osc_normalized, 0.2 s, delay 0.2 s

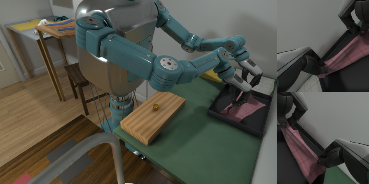R 623 41 84, 13 -2 -99, 99 -10 13, 0, tips 15 39 125, 20 51 126, 4 47 125. L 654 202 84, 13 -2 -99, -96 25 -13, 0, tips 12 -38 126, 17 -51 126, 4 -49 126. Base. Camera 554 -647 552, -43 67 -60, 84 54 -1

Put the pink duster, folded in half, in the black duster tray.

[-0.012, 0.003, 0.041, -0.003, -0.014, 0.001, 1.00, 0.000, 0.000, 0.000, 0.000, 0.000, 0.000, 0.000, 0.000, 0.000, -0.027, 0.005, 0.042, -0.007, -0.019, 0.027, 1.00, 0.000, 0.000, 0.000, 0.000, 0.000, 0.000, 0.000, 0.000, 0.000, 0.000, 0.000, 0.000]
